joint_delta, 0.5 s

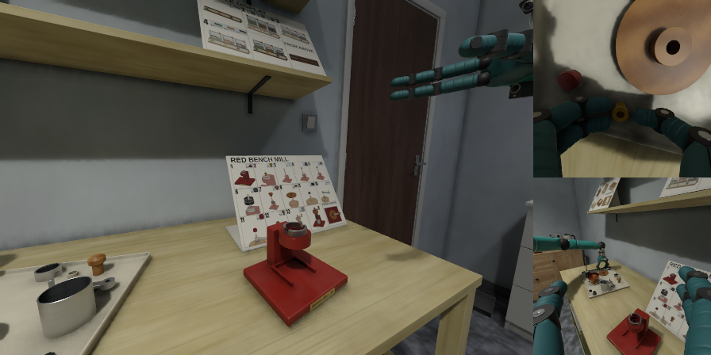R joints 48 45 9 91 121 -82 42, 488 -193 386, 11 99 -7, 99 -10 6, 126, tips 0 -75 146, 12 74 147, -12 74 147. L joints 30 77 -21 59 -100 84 -160, 391 656 15, -1 0 -100, -80 -60 1, 22, tips 0 20 130, 12 -19 131, -12 -19 131. Torso joints 479. Base. Camera 200 9 274, 99 9 -14, 9 -100 0

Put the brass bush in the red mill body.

L502505501502503505500495t500496500i500504500m500504500
